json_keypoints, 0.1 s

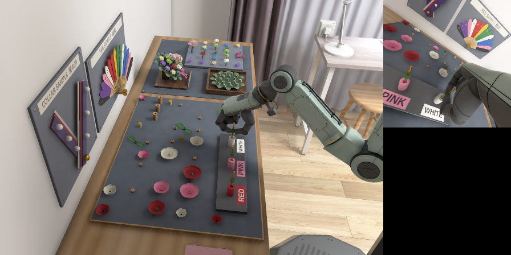R 506 21 75, 1 0 -100, 97 22 1, 2, tips 23 40 128, 25 68 130, 8 54 76, -13 52 68. Base. Camera 204 868 809, 37 -68 -63, -86 -50 4
{"arm": {"points": [504.9, 21.0, 195.0, 495.2, 18.3, 74.9, 516.7, 23.2, 75.1], "thumb": [22.6, 40.1, 128.3], "index": [24.7, 68.2, 130.3], "middle": [8.1, 54.2, 75.8], "ring": [-13.4, 51.9, 67.8]}, "base": [0.0, 0.0, 0.000]}

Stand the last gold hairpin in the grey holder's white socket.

{"arm": {"points": [504.9, 21.0, 195.2, 494.6, 18.1, 75.2, 517.3, 23.3, 75.3], "thumb": [22.6, 39.1, 128.3], "index": [24.7, 69.2, 130.3], "middle": [8.1, 53.8, 76.0], "ring": [-13.3, 52.0, 67.8]}, "base": [0.1, 0.0, 0.000]}
